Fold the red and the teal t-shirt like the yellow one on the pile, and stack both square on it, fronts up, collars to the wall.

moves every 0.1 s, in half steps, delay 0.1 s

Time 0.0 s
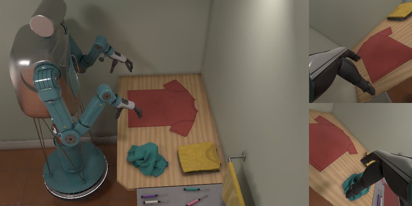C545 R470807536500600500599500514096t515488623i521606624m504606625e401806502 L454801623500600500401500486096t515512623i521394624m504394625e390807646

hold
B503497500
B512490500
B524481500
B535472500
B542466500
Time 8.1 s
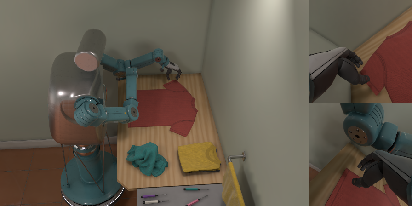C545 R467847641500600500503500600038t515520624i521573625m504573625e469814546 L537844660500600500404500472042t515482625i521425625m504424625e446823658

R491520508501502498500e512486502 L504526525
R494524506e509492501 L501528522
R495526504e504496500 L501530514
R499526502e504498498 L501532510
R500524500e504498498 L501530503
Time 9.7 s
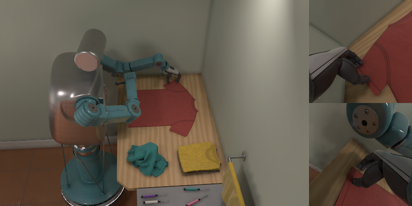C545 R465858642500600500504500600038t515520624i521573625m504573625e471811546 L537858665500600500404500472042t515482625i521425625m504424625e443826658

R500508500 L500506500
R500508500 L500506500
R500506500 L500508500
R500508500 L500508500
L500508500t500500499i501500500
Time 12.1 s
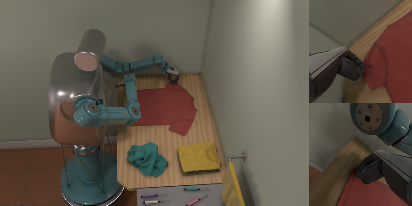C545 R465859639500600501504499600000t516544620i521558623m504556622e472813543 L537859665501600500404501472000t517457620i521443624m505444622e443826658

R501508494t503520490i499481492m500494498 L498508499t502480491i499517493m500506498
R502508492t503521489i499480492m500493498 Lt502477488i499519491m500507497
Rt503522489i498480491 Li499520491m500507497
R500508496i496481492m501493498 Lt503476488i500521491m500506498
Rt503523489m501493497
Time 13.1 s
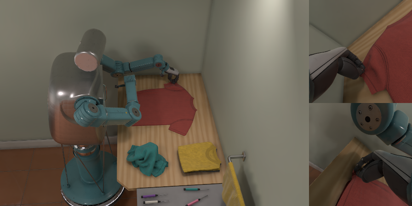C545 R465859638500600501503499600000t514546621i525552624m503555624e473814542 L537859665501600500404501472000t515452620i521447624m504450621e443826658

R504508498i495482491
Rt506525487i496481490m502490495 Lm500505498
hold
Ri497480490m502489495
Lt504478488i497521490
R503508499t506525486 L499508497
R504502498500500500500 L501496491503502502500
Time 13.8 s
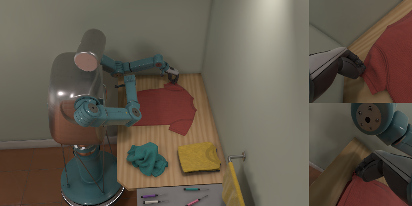C545 R465859638500600501503499600000t513547621i522553625m504555625e473814542 L537859665501600500404501472000t516451620i522447625m504451622e443826658

R504496493504500500500i497479489e514496487 L501480482507502504500m501505498
R503492490506500501500m500488494e520494481 L501466478510500503500t504478488i497522489
R501488489509500501500e521494480 L502460476511500501500
R501488491509500501500 L502462473512500500500t503477487m500506497
R502488492509500501500 L503464471513500501500
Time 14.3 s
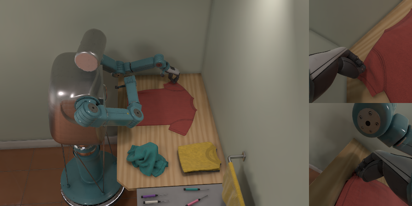C545 R466857637500600506503494600000t513547621i522551624m503555625e477813538 L537852660499600507404501473000t516451620i522446625m505451622e446825657

R501492494 L502476480
L501490491
hold
hold
L501500503498500499500t503481489i498520491m499504498
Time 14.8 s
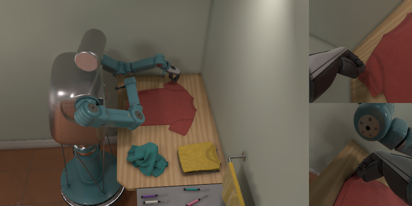C545 R466856636500600509503491600000t513547621i522551624m502555625e477814536 L537848657499599512404502473000t516451620i522446625m505452622e447825656

Ri497481490 L500500507497500498500t500494496i499510496m499499501
R500500500 L499502511496500500500t499513502i501495500m499488503
L499504509496500500500t499514503i502495501m499491503
Rt506526486 L499504509495500497500t498518502i501489501m499488502
L499504511495500497500t499510502i500495501m500495501
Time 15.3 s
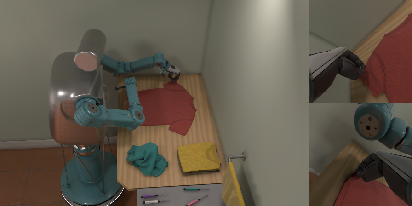C545 R466856636499600509503491600000t513547621i522551624m502555625e477814536 L538848659500600509404502473004t515462622i522442626m504443625e446825657

L499504511494500499500t500510501i500493500m500492500
L499506509492500498500t501504501i499498500m500496500
Rm502487494 L499508509492500498500t501508501i499493500m500492500
L499508511495500497500t501502500i500498499m500498500
L498508508495500497500t500506500i500494499m501493500
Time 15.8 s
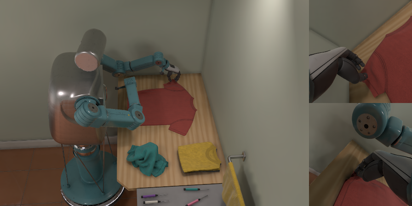C545 R466856636500600509503491600000t513547621i522551624m502555625e477814536 L537850661502600503404502472026t515474624i521433626m503433625e444825658

Ri498480490 L499510506t500501500i500498499m501498500
L500512504t500506501i500493500m501493500
L501516503t500502501i500497500m500497500
Rt507527485 L499518502t501507500i500493500m500492500
Ri499480489 L499518502t500502500i500499500m500499500
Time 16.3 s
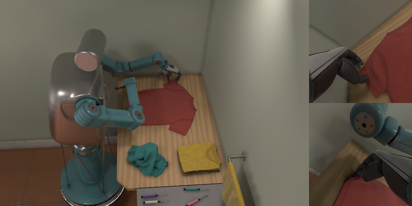C545 R466856636500600509503491600000t512546622i520550624m501554625e477814536 L537853662503600501404503472037t515479625i522427625m504427625e443826658

L499518502t500507500i500494500m500494500
L499516502t500510500i500490500m500491500
Lt500513500i500486500m500487500
L502502501m500490500
Lt500506500
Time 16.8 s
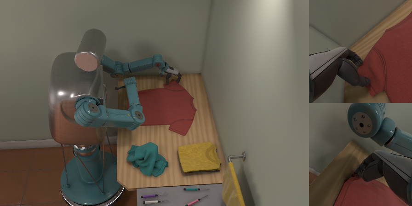C545 R466856636500600509503491600000t512546622i521550624m501554625e477814536 L537856663503600501404503472063t515492625i522413626m504414626e442827658

hold
hold
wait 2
L500502500
L500506500
L500508500
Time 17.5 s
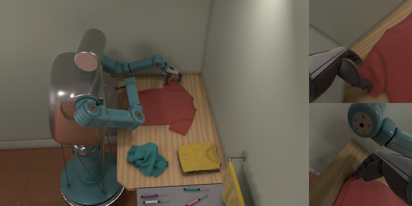C545 R466856636500600509503491600000t512546622i521550624m501554625e477814536 L537857663503600501404503472070t515496625i522410625m504411626e442827657

L500508500
L500508500
L500508500
L500508500
L500508500
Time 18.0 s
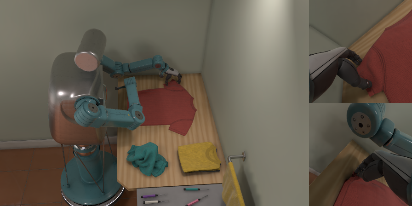C545 R466856636500600509503491600000t512546622i521550624m501554625e477814536 L537858663503600501404503472070t515496624i522410625m504411626e442827657

hold
L500510500
Lt501499500
L498508499
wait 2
Lt501497500i500502500m500502500
Lt501493500i499504500
Lt501485500i499509500m500505499
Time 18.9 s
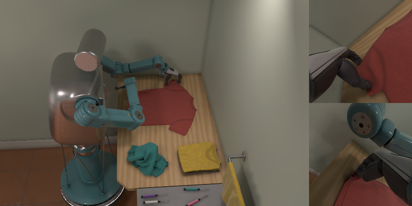C545 R466856636500600509503491600000t512546622i521550624m501554625e477814536 L537859663502600501404502472068t514496624i521412625m504412626e442827657

Lt502479499i499512500m500507499
Lt502480499i500511499m500507499
Lt501487499i500508499m500507500
Lm500505500
Lt500499500i500500501m500502500
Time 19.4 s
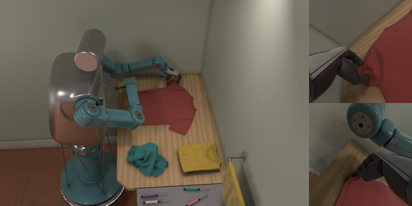C545 R466856636500600509503491600000t512546622i521550624m501554625e477814536 L537859663502600501404503472039t516478624i521426625m504422625e442827657

Lt500507501i500494501m500497501
Lt500511501i500491501m500495501
Lt499512501
L497510501t499512501
L497510501t500510500m500499500
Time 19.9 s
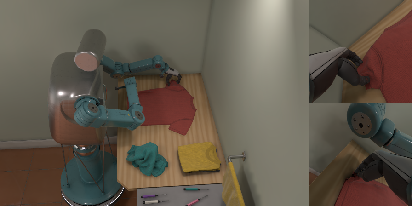C545 R466856636500600509503491600000t512546622i521550624m501554625e477814536 L538858663503600501404503472053t515486624i521417626m504418626e442827657

Lt500509500
Lt500505500i500502500m500501500
Lt500501500i500500499
Lt501490499i500505499m500503499
Lt501483498i500508499m500505499
Lt501479497i500511499m500506498
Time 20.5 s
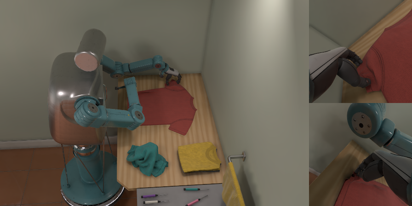C545 R466856636500600509503491600000t512546622i521550624m501554625e477814536 L537859663502600501404502472053t515488624i521420625m504419625e442827657

Lt501481497i500510499m500507499
Lt501487498i500507499m500506499
Lt500495500i500503500m500505500
L500506500t500501502i500500501m500503501
L500508500t499503502
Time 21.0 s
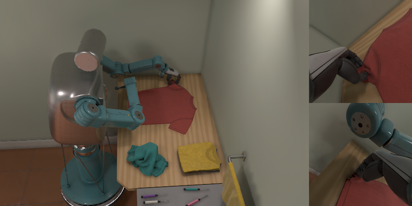C545 R466856636500600509503491600000t512546622i521550624m501554625e477814536 L537859663503600501404503472025t516469622i521431624m504428624e442827657

Lm500501501
Lm500502500
L499510502499500502500t500503501
Lt500505501i500499500m500500501
Lt499508501i500497500m500497500
Lt499510501i500495500m500495500
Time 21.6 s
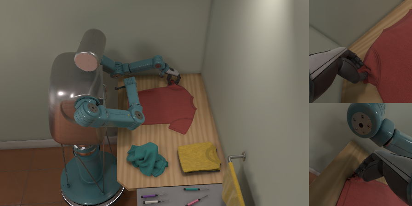C545 R466856636500600509503491600000t512546622i521550624m501554625e477814536 L538859663503600501404503472027t516471623i521430625m504430625e442827657

Lt499510501m500496500
L497510501t500510501
Lt500507501i500501500m500501500
Lt500503501i500499500m499500500
Lt500494500i500503500m500502500
Lt501487498i500507499m500504499
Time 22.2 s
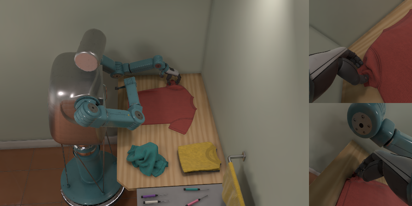C545 R466856636500600509503491600000t512546622i521550624m501554625e477814536 L538859663503600501404503472036t515478624i521426625m504426625e442827657

L497510501t501482496i500511498m500506498
L499508502i500509498
Lt501488497i500507499m500505499
L500506500t501492498i500505499m500504500
L500506500i500503500
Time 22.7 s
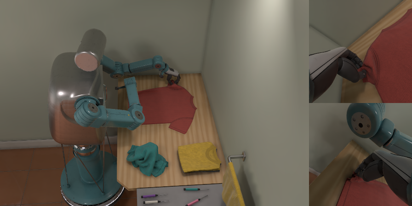C545 R466856636500600509503491600000t512546622i521550624m501554625e477814536 L537859663502600501404503472011t516461621i521437623m504433623e442827657

Lt500498500
L500508500t500501501i500499501m500501501
Lt499503502i500498501m500500501
Lt499504502i500497502
L497510501t499505502i500496502
hold
L497512501
Lt500504502
Lt500505502
Lm500500501
hold
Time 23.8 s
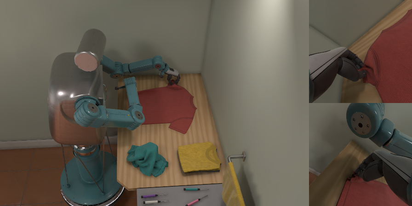C545 R466856636500600509503491600000t512546622i521550624m501554625e477814536 L538859663503600501404503472013t516464623i521437625m504435625e442827657

hold
Lt500504501m500501500
L497512501t500499500i500502500m500503499
L497510501t501493498i500506499m500505499
Lt501487496i500510497m500506498
L497508501t501487495
Lt501488496i500507498m501504499
hold
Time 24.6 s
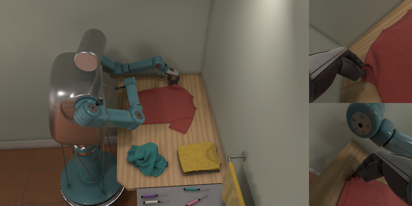C545 R466856636500600509503491600000t512546622i521550624m501554625e477814536 L537859663503600501404503472004t516460622i521441624m504440624e442827657

hold
Lt501488496i500508498m500504499
hold
hold
L500508500t501487495i499509497m500504498
hold
hold
hold
Lm500504499
L499506502
hold
Lt501486495
Lm500504498
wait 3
R500498500502500501500 L500490493504498500500
R500494500504500500500 L502476485511498501500
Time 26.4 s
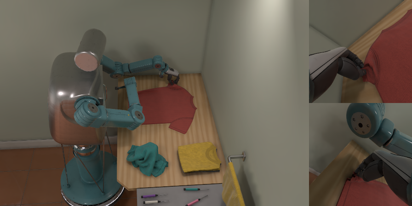C545 R466856636499600509503491600000t512546622i521550624m501554625e477814536 L537858662502600502404503472003t516460623i521441625m504442624e442827657

R501492498506500501500 L505464480512500502500
R501492498506500501500 L504464477512500502500
R501494498504500500500 L502466476511500501500
R501492498504500500500e511492493 L503466474512500500500
R501492498504500500500e516488493 L502468476513500501500
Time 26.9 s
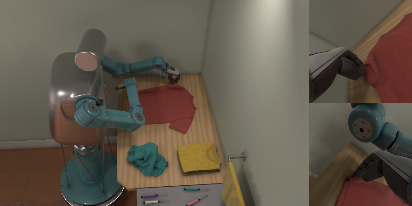C545 R466853636499599514503486599000t512546622i521550624m501554625e478814534 L538849657501599513404505472003t516460623i521441625m504442624e446826655

R501494498506500501500e514490492 L503472474512500502500
R501496498506500501500e508496491 L504472472511500501500
R501494498506500501500 L503474471511500501500
R499496497506500501500 L503476471513500501500
R500496496506500501500 L503478470513500501500e519490495
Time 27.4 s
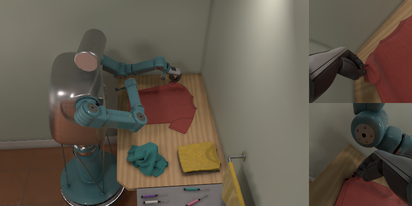C545 R466852635498598519503481598000t512546622i521550624m501554625e480813531 L538842650500597524404507473003t516460623i521441625m504442624e451825651

R501494494507500500500 L504482468511500501500e519488495
R502494492507500500500 L503484470511500501500e519490490
R501494491508500502500 L502486469511500501500e519488490
R501496491508500502500 L503488470513500501500e518488492
R501496491507500500500 L504492468513500501500e518486492
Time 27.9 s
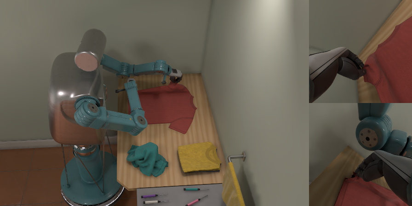C545 R466850634497597526503474597000t512546622i521550624m501554625e481815527 L539838643499594534404509474003t516460623i521441625m504442624e456822650

R501498491507500500500 L503496467511500501500e518488489
R501498489506500501500i499484491 L503498467511500501500e519488490
R501500491506500501500m504487494 L503500470511500501500e516492488
R501500494 L504500481
hold
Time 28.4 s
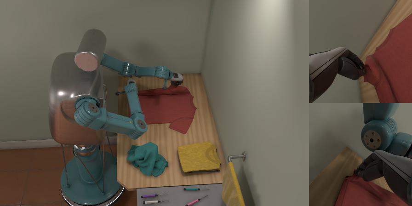C545 R467850632497595531504469595000t513547621i521546623m504555625e481817523 L540837635498590543404510474003t516459623i521441625m504442624e460819647

L500500500500500500500
hold
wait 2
R499502497504500500500 L501500487504502500500e508492498
R501502494509500501500 L502500473511502501500e515490490
R501502489509500501500 L503504467513500501500e518488485
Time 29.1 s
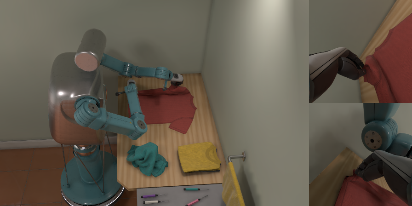C545 R466850631497594533504467594000t513547621i521546623m504556626e480818521 L540837634498589545404510475003t516459623i521441625m504442624e461818646

R501502489508500502500 L503510467512500500500e515492481
R501504491508500502500 L503514470512500500500
R501506491509500501500 L503518470511500501500
R501504491509500501500 L503520470511500501500e513494477
R501504489509500501500 L503520471511500501500e516488484
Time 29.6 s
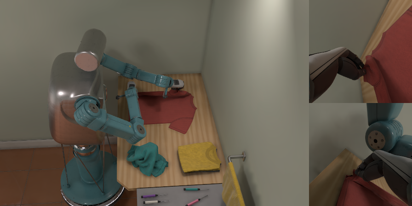C545 R467851629496592540504460592000t513547621i521546623m504556626e479821516 L541840626497584554404512476003t516459623i521441625m504442624e465817640

R501506491509500501500 L503522474513500501500e514492480
R501508489509500501500 L503526474513500501500e509498473
R501508489509500501500 L503528474511500501500e510494474
R501508489509500501500 L502528476511502501500e513490477
R501508489509500501500 L502530476512502500500e509494475
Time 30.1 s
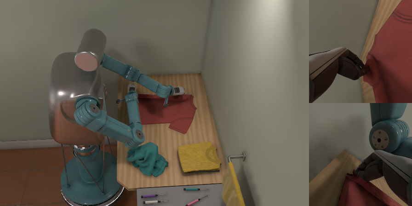C545 R467852627496588547504453588000t513547621i521546623m504556626e477824510 L542846619496577563403514478003t516459623i521441625m504442624e468815634

R501508489511500501500 L503530479512500500500
R500510488508500502500 L503530479511500501500
R501512489508500502500 L502530480511500501500
L501518489
R499504497 L500506496
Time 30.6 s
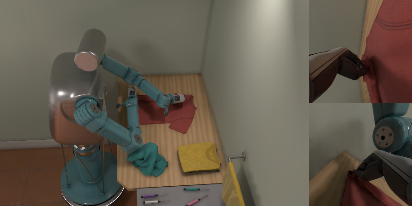C545 R468855624495584554505446584000t513547621i521546623m504556626e475826506 L542854614496570571403515480003t516459623i521441625m504442624e469815626

hold
hold
hold
R499498502 L500492507498500499500
R500496504498500499500 L499482513494500499500
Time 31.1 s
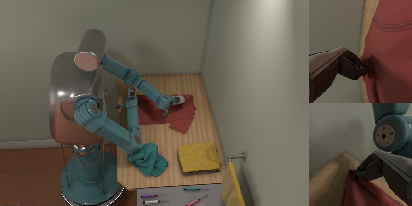C545 R467855624495584554505446584000t513547621i521546623m504556626e475826506 L542853615496571571403515480003t516459623i521441625m504442624e469815627

R499494506497500498500 L499474518491500499500
R499492506496500500500 L497472521491500499500
R499492506496500500500 L498472524489500499500
R500494507494500499500 L498472527488500500500
R499494509494500499500 L499474530487500499500
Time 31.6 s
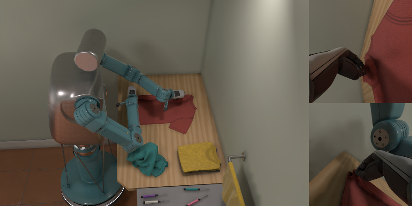C545 R467853626495586551505449586000t513547621i521546623m504556626e476825508 L542847620497577564403514479003t516459623i521441625m504442624e468814636

R499494509494500499500 L498476531488500498500
R499496509496500500500 L497482533489500499500
R499496511496500500500 L496486535489498499500
R499496513494500499500 L497490537491498499500
R499496513494500499500 L496492539491500499500
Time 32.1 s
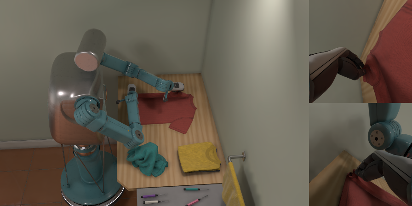C545 R467852628496589546504454589000t513547621i521546623m504556626e477823513 L541842628498583556404513477003t516459623i521441625m504442624e465814645

R499498513494500499500 L496492539491500499500
R498498512496500500500 L495492536493500500500
R498498512496500500500 L496494535494500499500e488494532
R499498513496500500500 L497496533494500499500
R500500512496500500500 L497498533496500500500
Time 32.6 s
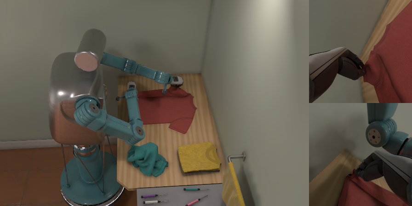C545 R467851631496591542504458591000t513547621i521546623m504556626e478822518 L540841638498587550404512476003t516459623i521441625m504442624e461813654

R499500509 L497498526496500500500
L499502509500500500500
R499500497 L500506493504500500500
R501502494504500500500 L501508482508500502500
R502502492 L502508480509500501500
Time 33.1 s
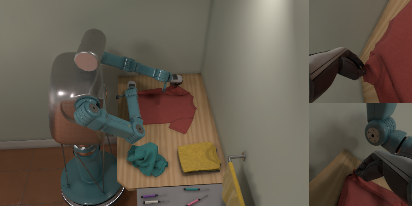C545 R467851632496591542504458591000t513547621i521546623m504556626e478821518 L539841639498586551404512476003t516459623i521441625m504442624e461814654

R501502491504500500500 L504510477509500501500
R501502491504500500500 L504514477509500501500
R501502491506500501500 L503516474511500501500
R501504491506500501500 L502516476513500501500
R501504489506500501500 L503516474512500500500
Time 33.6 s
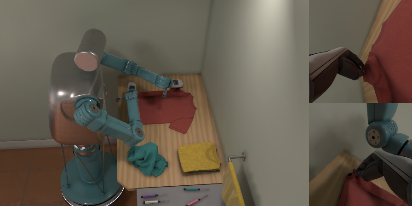C545 R467852630496589546504454589000t513547621i521546623m504556626e477823514 L540845633497581559403513477003t516459623i521441625m504442624e463815648

R501504489507500500500 L503518474511500501500
R501504489 L503520474511500501500
R499506490504500500500 L503520474509500501500
R501508489506500501500 L503522474509500501500
R501508489506500501500 L502522476509500501500
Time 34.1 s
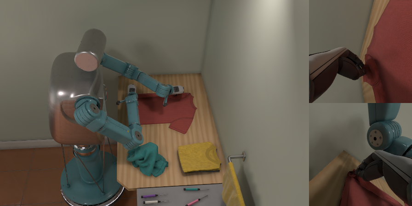C545 R467853627496586551504449586000t513547621i521546623m504556626e476825510 L541850627496575566403514478003t516459623i521441625m504442624e465816640

R501508491504500500500 L501522478509500501500
R500508493504500500500 L502520480507500500500i500510496
R500508493504500500500 L503518483506500501500
R501506494 L502516485504500500500
R500504496 L501510491
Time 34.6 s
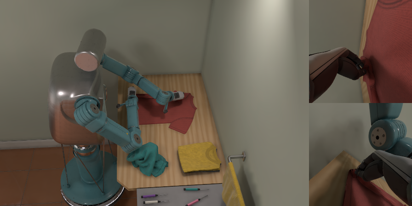C545 R467855625495584554505446584000t513547621i521546623m504556626e475827507 L542855622496571571403515479003t516459623i521441625m504442624e466817633

hold
R500500500 L500500500500502500500
hold
hold
Rt506523488i499487493m500487494 Lt501489496i499509497
Rt504509496i500497498m500494497 Lt500497499i499504499m500500499
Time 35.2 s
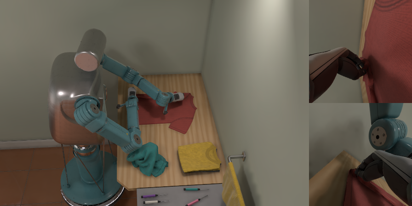C545 R467855625495584554505446584000t513547621i521546623m504556626e475826507 L542855622496570571403515480003t516459623i521441625m504442624e466817633

Rt503492502i500509502m500502499 Lt499507501i500498500m500496501
Rt503486503i501514503m501505500 Lt499510502i500496501m500495501
Rt503484503m501505499 Lt499510501m500496501
Rt503488502i500507501 Lt500507501
Rt501496501m500501500 Lt500502500i500499500
